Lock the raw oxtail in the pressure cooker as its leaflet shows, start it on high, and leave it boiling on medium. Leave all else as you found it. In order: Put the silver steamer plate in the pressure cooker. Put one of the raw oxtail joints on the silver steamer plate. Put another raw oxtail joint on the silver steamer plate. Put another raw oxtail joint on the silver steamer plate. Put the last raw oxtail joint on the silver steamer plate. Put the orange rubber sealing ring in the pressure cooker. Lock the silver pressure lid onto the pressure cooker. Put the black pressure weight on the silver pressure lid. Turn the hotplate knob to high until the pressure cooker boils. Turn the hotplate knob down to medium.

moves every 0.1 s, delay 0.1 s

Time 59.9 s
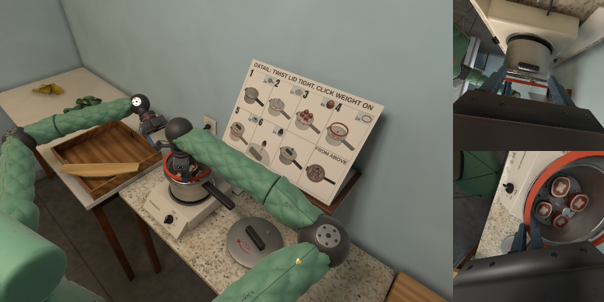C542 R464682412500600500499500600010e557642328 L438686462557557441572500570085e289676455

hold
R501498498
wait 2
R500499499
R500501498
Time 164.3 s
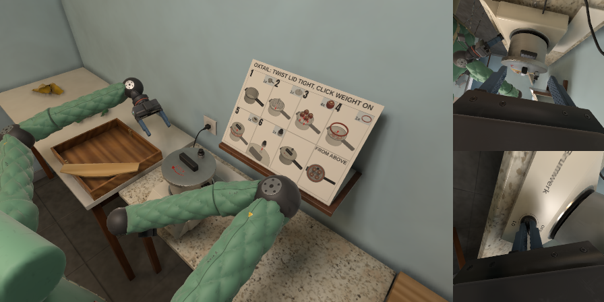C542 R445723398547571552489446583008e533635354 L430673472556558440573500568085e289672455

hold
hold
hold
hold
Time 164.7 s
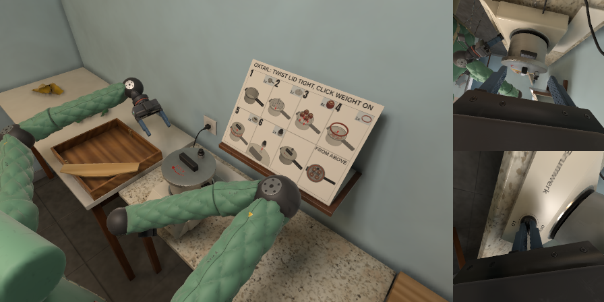C542 R445723398547571552489446583008e533635354 L430673472556558440573500568085e289672455

hold
hold
hold
hold
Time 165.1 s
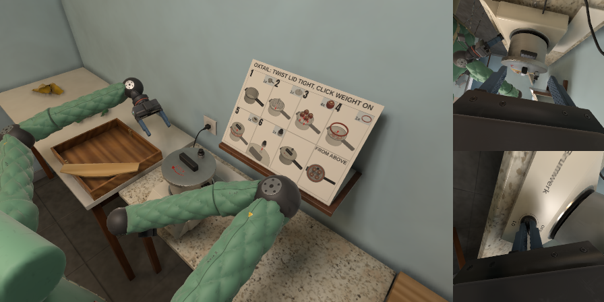C542 R445723398547571552489446583008e533635354 L430673472556558440573500568085e289672455

hold
hold
hold
hold
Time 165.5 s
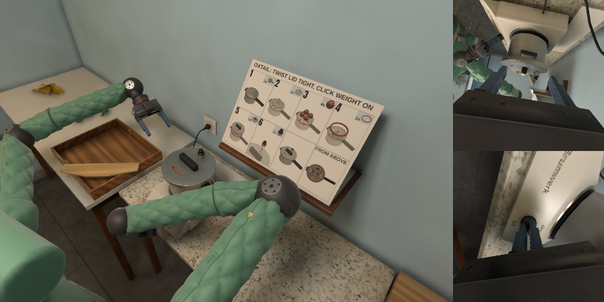C542 R445723398547571552489446583008e533635354 L430673472556558440573500568085e289672455

hold
hold
hold
hold
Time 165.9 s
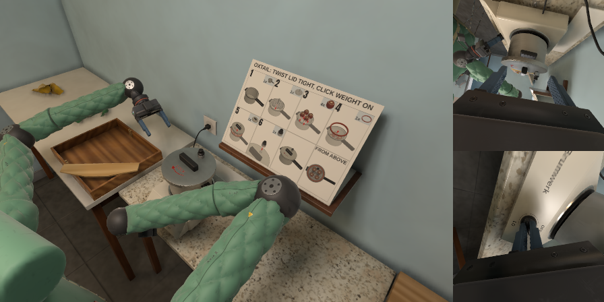C542 R445723398547571552489446583008e533635354 L430673472556558440573500568085e289672455

hold
hold
hold
hold
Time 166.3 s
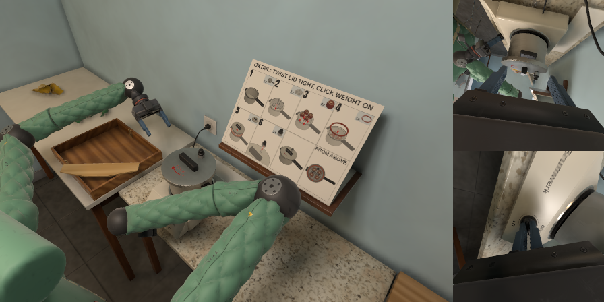C542 R445723398547571552489446583008e533635354 L430673472556558440573500568085e289672455

hold
hold
hold
hold
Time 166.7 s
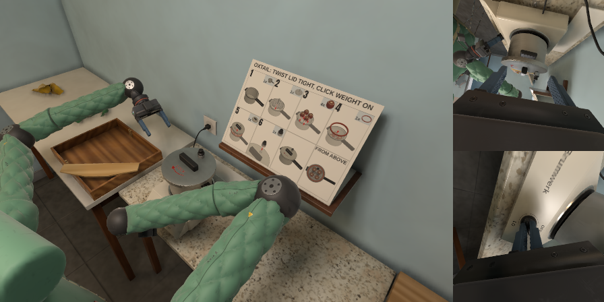C542 R445723398547571552489446583008e533635354 L430673472556558440573500568085e289672455

hold
hold
hold
hold
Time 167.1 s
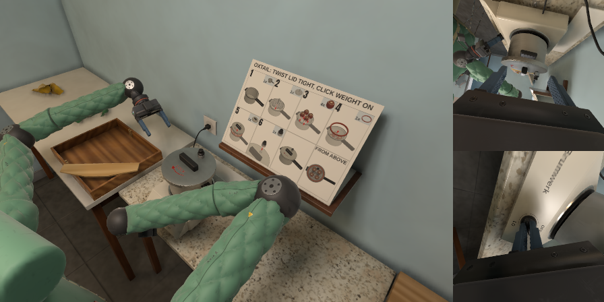C542 R445723398547571552489446583008e533635354 L430673472556558440573500568085e289672455

hold
hold
hold
hold
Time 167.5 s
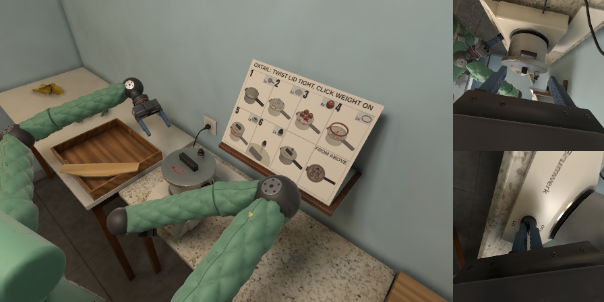C542 R445723398547571552489446583008e533635354 L430673472556558440573500568085e289672455

hold
hold
hold
hold
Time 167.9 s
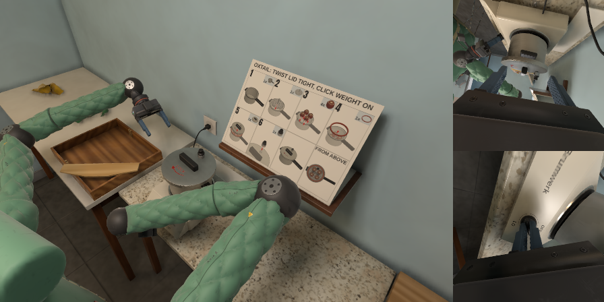C542 R445723398547571552489446583008e533635354 L430673472556558440573500568085e289672455

hold
hold
hold
hold
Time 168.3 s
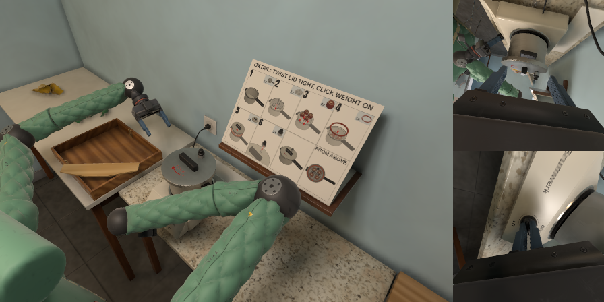C542 R445723398547571552489446583008e533635354 L430673472556558440573500568085e289672455

hold
hold
hold
hold
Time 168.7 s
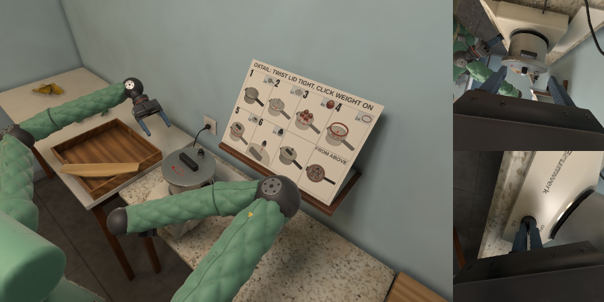C542 R445723398547571552489446583008e533635354 L430673472556558440573500568085e289672455

hold
hold
hold
hold
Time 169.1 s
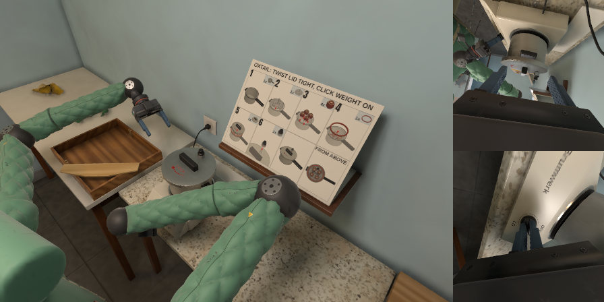C542 R445723398547571552489446583008e533635354 L430673472556558440573500568085e289672455

hold
hold
hold
hold
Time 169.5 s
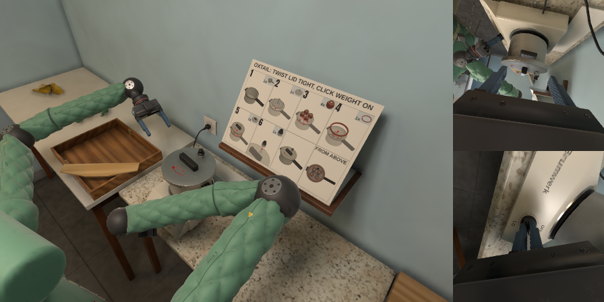C542 R445723398547571552489446583008e533635354 L430673472556558440573500568085e289672455

hold
hold
hold
hold
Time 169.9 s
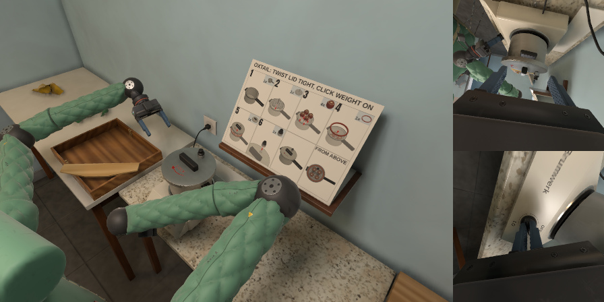C542 R445723398547571552489446583008e533635354 L430673472556558440573500568085e289672455

hold
hold
hold
hold
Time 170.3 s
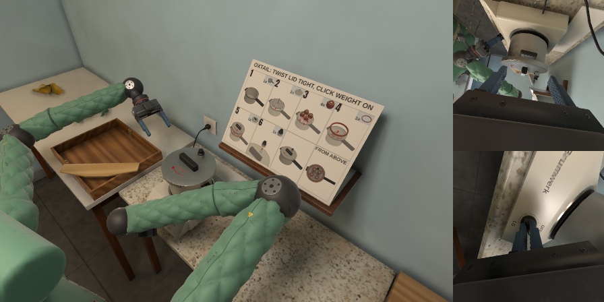C542 R445723398547571552489446583008e533635354 L430673472556558440573500568085e289672455

hold
hold
hold
hold
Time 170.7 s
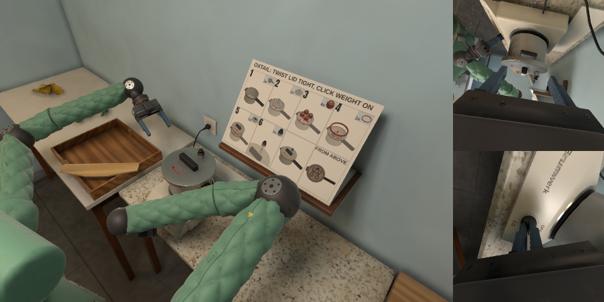C542 R445723398547571552489446583008e533635354 L430673472556558440573500568085e289672455

hold
hold
hold
hold
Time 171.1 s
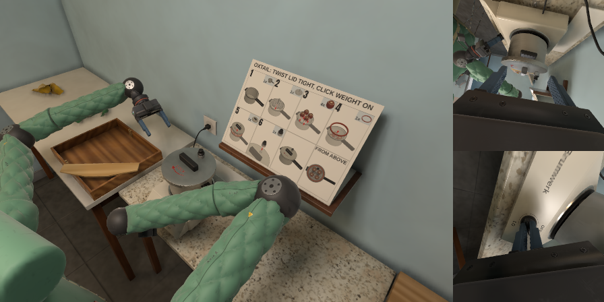C542 R445723398547571552489446583008e533635354 L430673472556558440573500568085e289672455

hold
hold
hold
hold
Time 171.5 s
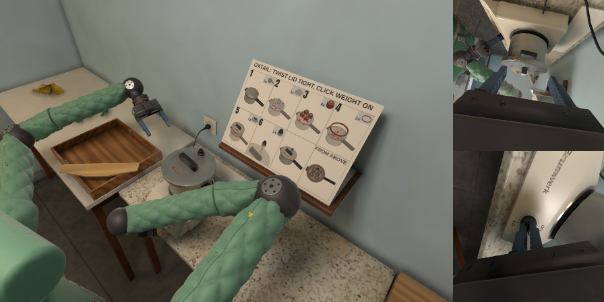C542 R445723398547571552489446583008e533635354 L430673472556558440573500568085e289672455

hold
hold
hold
hold
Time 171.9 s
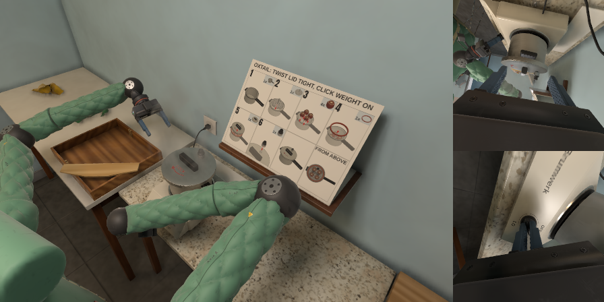C542 R445723398547571552489446583008e533635354 L430673472556558440573500568085e289672455

hold
hold
hold
hold
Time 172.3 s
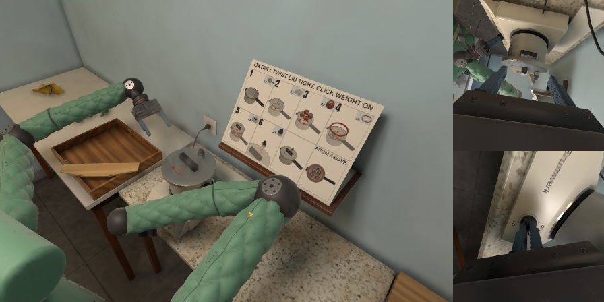C542 R445723398547571552489446583008e533635354 L430673472556558440573500568085e289672455

hold
hold
hold
hold
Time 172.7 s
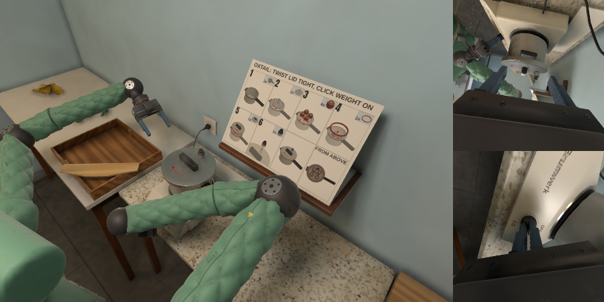C542 R445723398547571552489446583008e533635354 L430673472556558440573500568085e289672455

hold
hold
hold
hold
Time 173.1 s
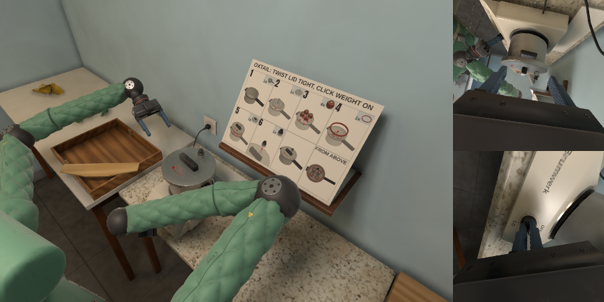C542 R445723398547571552489446583008e533635354 L430673472556558440573500568085e289672455

hold
hold
hold
hold
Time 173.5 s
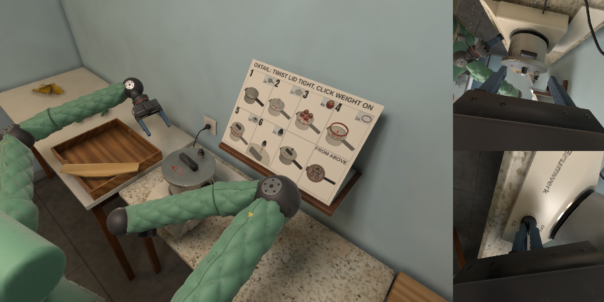C542 R445723398547571552489446583008e533635354 L430673472556558440573500568085e289672455

hold
hold
hold
hold
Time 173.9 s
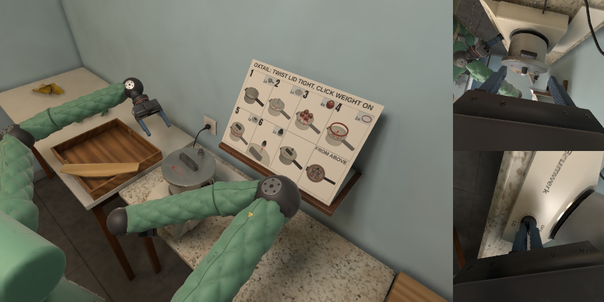C542 R445723398547571552489446583008e533635354 L430673472556558440573500568085e289672455

hold
hold
hold
hold
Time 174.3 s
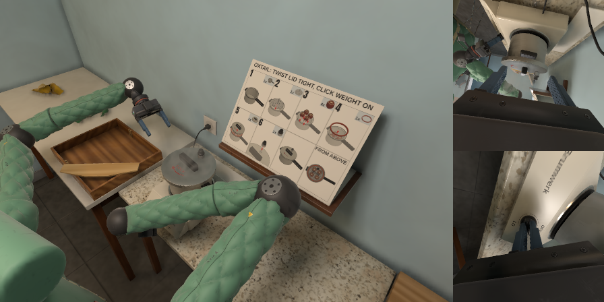C542 R445723398547571552489446583008e533635354 L430673472556558440573500568085e289672455

R500499499502503502500
R500499499505508505500
R500499499510514510500e505514502
R500499499514520515500e500501500
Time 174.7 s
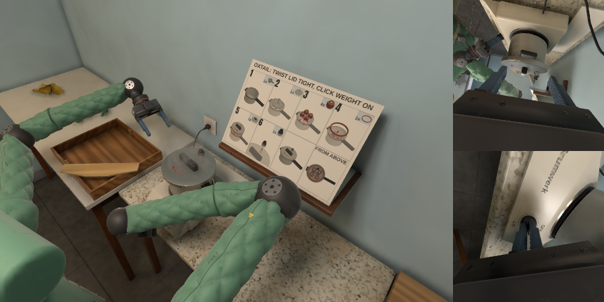C542 R445723398547571552495443582008e534636354 L430673472556558440573500568085e289672455

R500499499516524517500e502503501
R500499499516524518500e501502500
R500499499516524517500e501500501
R500499499515522517500e502506500
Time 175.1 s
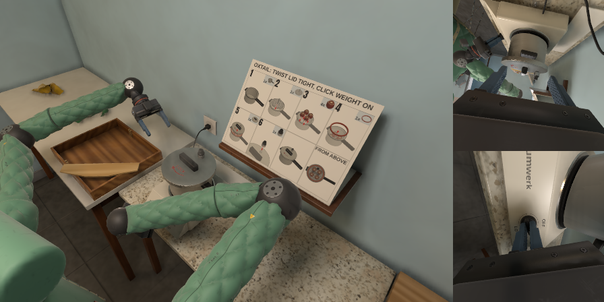C542 R445723398547571552533431564008e534637354 L430673472556558440573500568085e288672455

R500499499512517512500e500501501
R500499499508511508533e495489500
R500499499504505504500
hold
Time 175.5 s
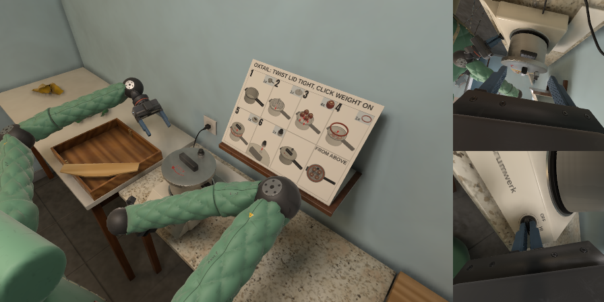C542 R445723398547571552560430540009e533635354 L430673472556558440573500568085e289672455

hold
R500498499500500500500
hold
hold
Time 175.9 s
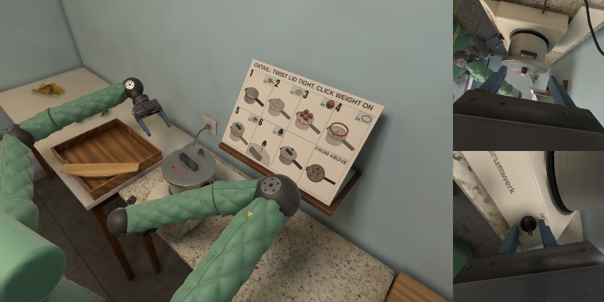C542 R445723398547571552561431538041e533634354 L430673472556558440573500568085e289672455

hold
hold
hold
hold
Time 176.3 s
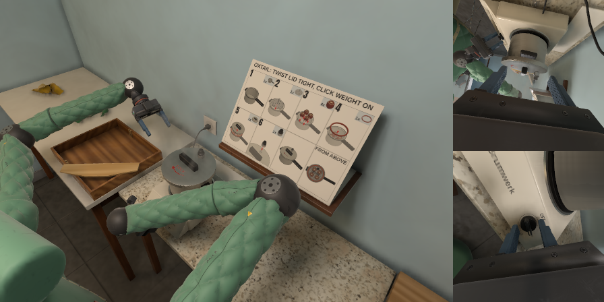C542 R445723398547571552561431539041e533634354 L430673472556558440573500568085e288672455

hold
hold
hold
hold
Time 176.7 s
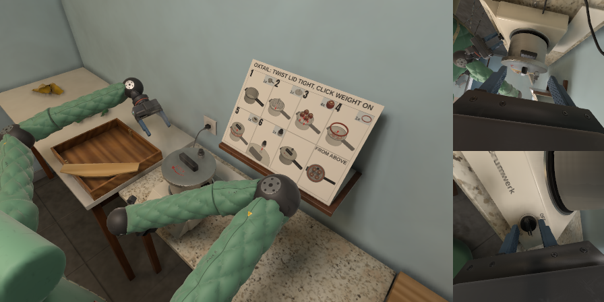C542 R445723398547571552561431539041e533634354 L430673472556558440573500568085e288672455

hold
hold
hold
hold
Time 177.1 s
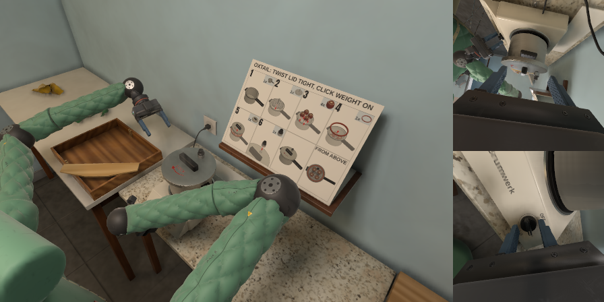C542 R445723398547571552561431539041e533634354 L430673472556558440573500568085e288672455

hold
hold
hold
hold
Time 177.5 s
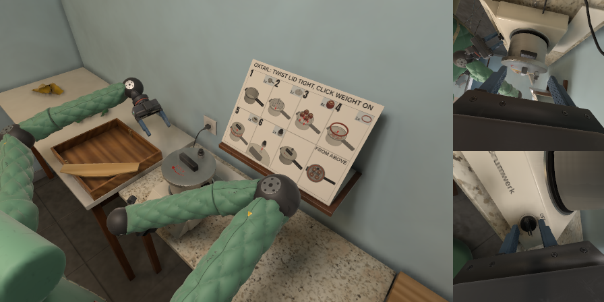C542 R445723398547571552561431539041e533634354 L430673472556558440573500568085e288672455

hold
R499497497
R497493494
R493488491e497492500
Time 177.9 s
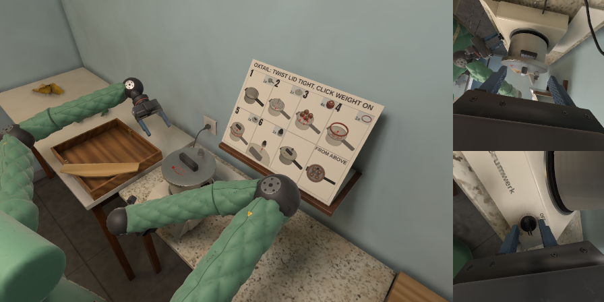C542 R445723398547571552561431539041e533634354 L430673472556558440573500568085e288672455

R490482487499500501500
R486474481496500504500
R484468477493501507500
R486464475491501508500
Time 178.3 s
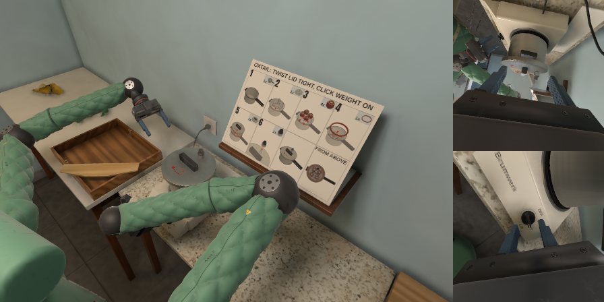C542 R441716393546573551562433540041e531630352 L430673472556558440573500568085e288672455

R489465476490500509500
R494471481492500508500
R500477486494500506500
R502485492496500503500
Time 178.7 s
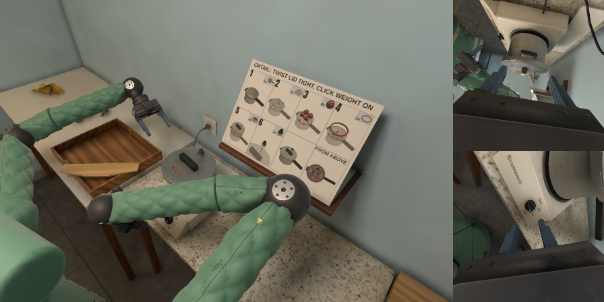C542 R436703384536584541570446547041e536626346 L430673472556558440573500568085e289672455

R502490495497500502500
Re504501497
R501498498
hold
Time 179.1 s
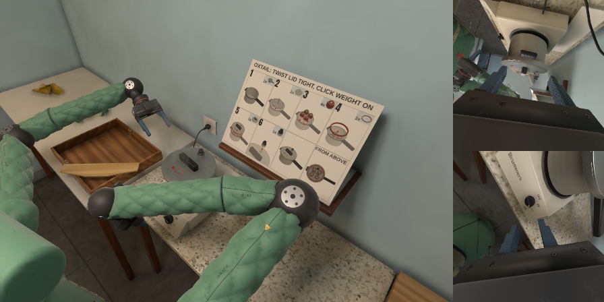C542 R437699382533587537572451550041e539626342 L430673472556558440573500568085e288672455

hold
hold
hold
hold
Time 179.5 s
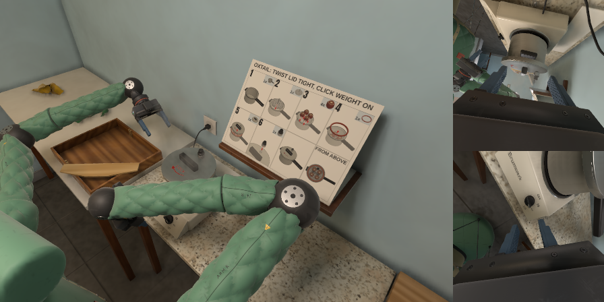C542 R437699381534587537571451550041e539625342 L430673472556558440573500568085e288672455

hold
hold
hold
hold
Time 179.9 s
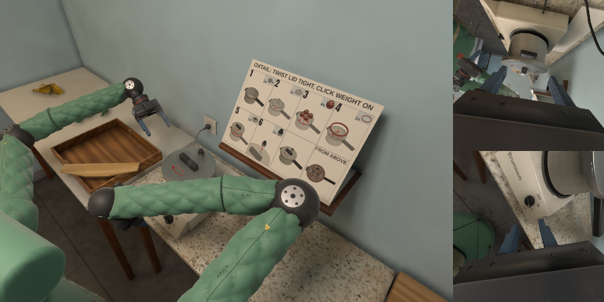C542 R437699382534587537571451550041e539625342 L430673472556558440573500568085e289672455

hold
hold
hold
hold
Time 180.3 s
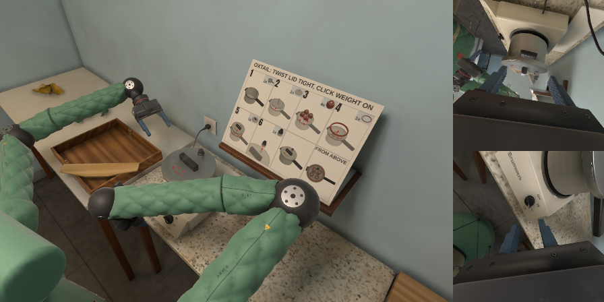C542 R437699382534587537571451550041e539625342 L430673472556558440573500568085e288672455

hold
hold
hold
hold
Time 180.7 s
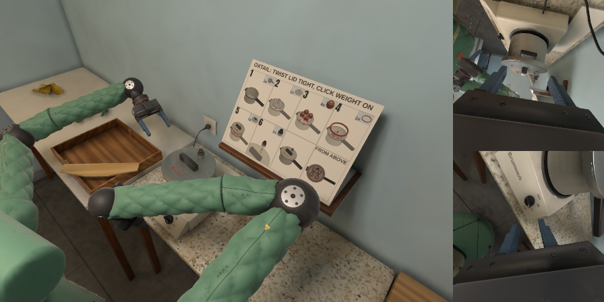C542 R437699382534587537571451550041e539625342 L430673472556558440573500568085e288672455

hold
hold
hold
hold
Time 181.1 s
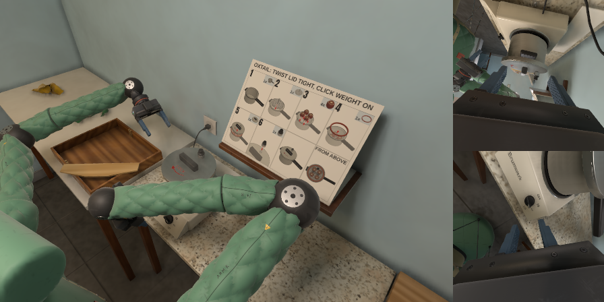C542 R437699382534587537571451550041e539625342 L430673472556558440573500568085e288672455

hold
hold
hold
hold
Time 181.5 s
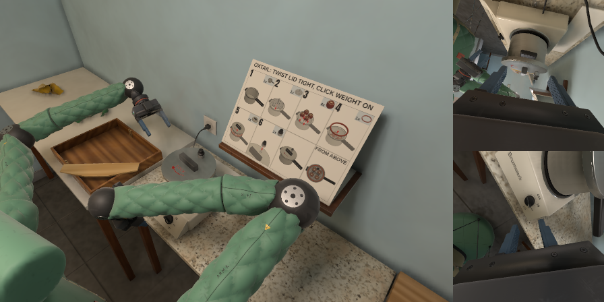C542 R437699382534587537571451550041e539625342 L430673472556558440573500568085e288672455

hold
hold
hold
hold
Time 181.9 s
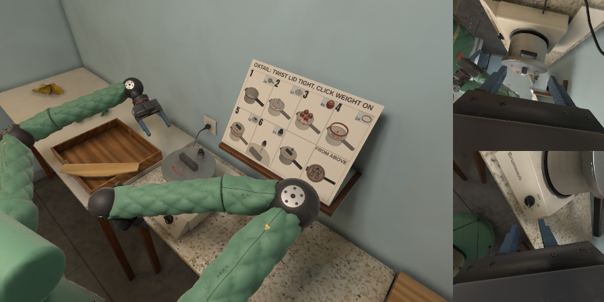C542 R437699382534587537571451550041e539625342 L430673472556558440573500568085e288672455

hold
hold
hold
hold
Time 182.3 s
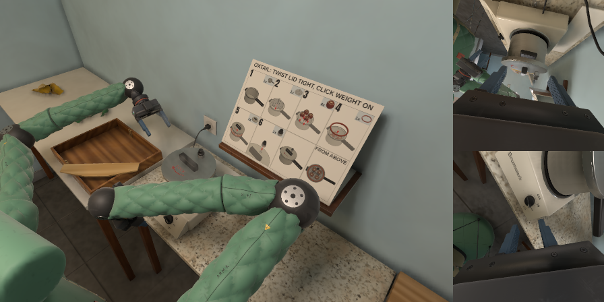C542 R437699382534587537571451550041e539625342 L430673472556558440573500568085e288672455

hold
hold
hold
hold
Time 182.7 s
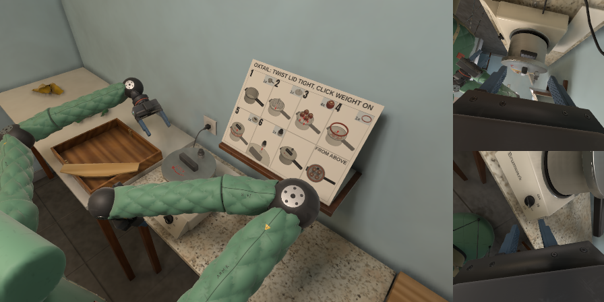C542 R437699382534587537571451550041e539625342 L430673472556558440573500568085e288672455

hold
hold
hold
hold
